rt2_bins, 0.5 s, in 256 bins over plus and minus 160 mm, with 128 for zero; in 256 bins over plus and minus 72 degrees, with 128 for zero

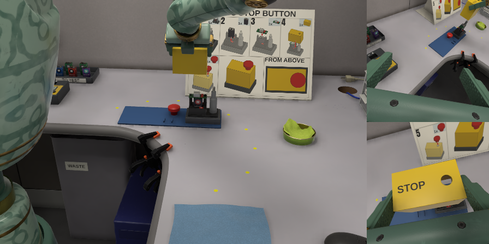R 454 -417 222, 71 -3 -71, -5 -100 0, 95. L 393 88 285, 44 -75 -49, -85 -52 4, 110. Base. Camera -666 -450 625, 87 4 -49, 5 -100 0

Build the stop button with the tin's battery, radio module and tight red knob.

0 124 98 103 128 127 128 57 128 128 128 128 128 128 0 128 128 128
